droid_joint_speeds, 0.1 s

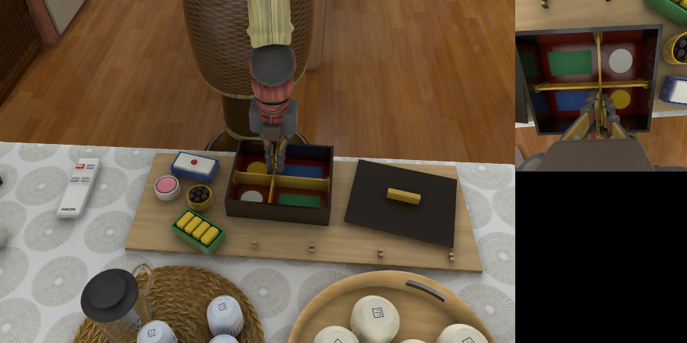R joints 5 29 40 92 2 19 13, 540 -41 54, 0 1 -100, -33 -94 -1, 2. Torso joints 264. Camera 1172 -175 792, -64 9 -76, 19 98 -4

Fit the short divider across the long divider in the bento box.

[0.00, 0.02, -0.01, -0.02, -0.02, 0.04, 0.02, 0.91, 0.000]
